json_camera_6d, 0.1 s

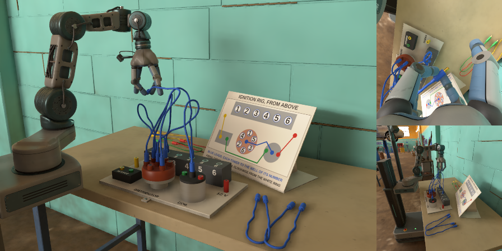R -156 -132 1409, 8 98 18, 82 -17 55, 9, tips 0 -13 156, 98 0 155, 0 16 157, -97 0 156. Base. Camera 529, -2 -96 -27
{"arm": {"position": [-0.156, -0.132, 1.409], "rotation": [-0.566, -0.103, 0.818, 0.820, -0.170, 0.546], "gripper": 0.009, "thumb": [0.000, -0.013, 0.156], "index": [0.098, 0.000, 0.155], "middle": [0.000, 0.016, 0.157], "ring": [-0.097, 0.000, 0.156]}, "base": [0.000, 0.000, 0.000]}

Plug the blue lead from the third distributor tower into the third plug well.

{"arm": {"position": [-0.145, -0.128, 1.409], "rotation": [-0.511, -0.110, 0.853, 0.856, -0.154, 0.493], "gripper": 0.000, "thumb": [0.000, 0.003, 0.146], "index": [0.097, 0.000, 0.156], "middle": [0.000, -0.012, 0.139], "ring": [-0.097, 0.000, 0.156]}, "base": [0.000, 0.000, 0.000]}
